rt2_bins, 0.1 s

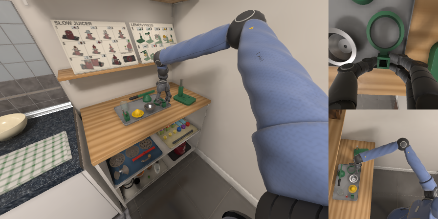R 893 -255 896, 0 -1 -100, 33 -94 1, 27, tips 0 -25 176, 15 25 177, -15 24 178. Base. Camera 142 -31 1384, 78 -24 -58, -30 -96 0

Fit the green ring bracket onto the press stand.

0 127 128 135 128 128 128 235 128 128 128 128 128 128 128 128 128 128 128 128
